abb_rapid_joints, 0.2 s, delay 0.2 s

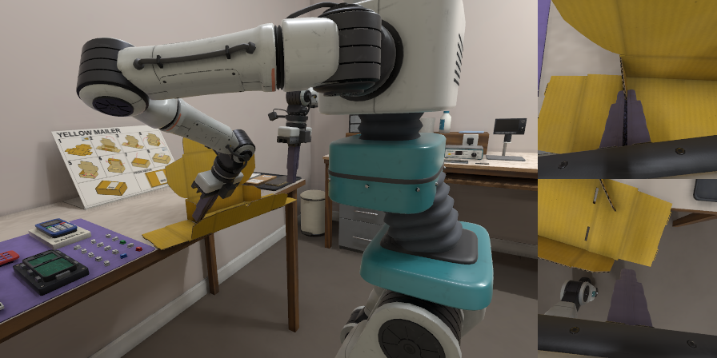R joints 84 44 -89 127 -100 86 -94, 360 -130 87, 8 6 -99, -3 -100 -6, 0. L joints 88 36 -118 121 -149 72 -74, 499 144 27, 63 2 -77, 3 -100 0, 2. Torso joints 346. Base. Camera -99 616 300, 58 -78 -23, -81 -59 -4
T_ROB_R: MoveAbsJ [84.2,43.6,-89.2,127.5,-99.7,86.2,-94.2], vmax, fine, tool0;
T_ROB_R: g_MoveTo 0.0;
T_ROB_L: MoveAbsJ [88.2,36.1,-117.9,120.7,-148.8,72.2,-74.2], vmax, fine, tool0;
T_ROB_L: g_MoveTo 1.9;
Set_torso [345.5];
Set_base [0.0,0.0,0.0];

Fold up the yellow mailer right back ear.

T_ROB_R: MoveAbsJ [77.9,41.1,-95.8,128.0,-111.5,85.7,-82.3], vmax, fine, tool0;
T_ROB_L: MoveAbsJ [88.1,36.0,-118.0,119.6,-147.4,70.8,-75.1], vmax, fine, tool0;
T_ROB_L: g_MoveTo 0.3;
Set_base [-0.1,0.2,0.0];
